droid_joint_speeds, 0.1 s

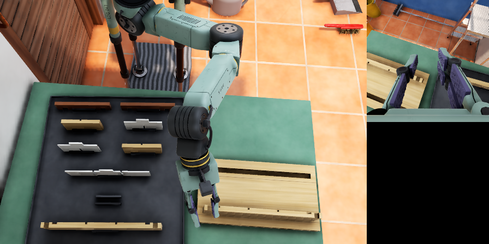R joints -63 107 68 79 103 81 -38, 878 251 242, 63 22 -74, 33 -94 0, 38. Torso joints 595. Base. Camera 977 191 1048, -38 -1 -93, -7 100 2

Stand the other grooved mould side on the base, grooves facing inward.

[0.01, -0.16, -0.13, 0.11, -0.24, -0.16, 0.55, 0.69, 0.000, 0.000, 0.000, 0.00]
